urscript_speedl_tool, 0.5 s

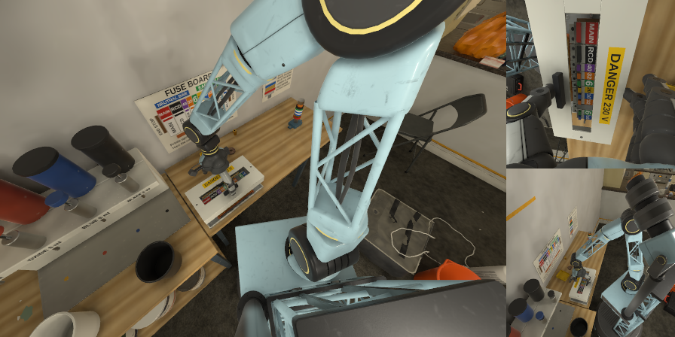R -132 630 357, 8 99 -10, -65 12 75, 118, tips 0 -73 176, 30 98 176, 0 68 178, -30 98 176. Camera 756, 0 83 55, 100 0 0

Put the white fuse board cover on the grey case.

speedl(in_tool([-0.001, -0.004, 0.051, -0.22, 0.00, 0.00]), a=5)
rq_move(83)
set_thumb([0.000, 0.000, 0.000])
set_index([0.000, 0.000, 0.000])
set_middle([0.000, 0.000, 0.000])
set_ring([0.000, 0.000, 0.000])
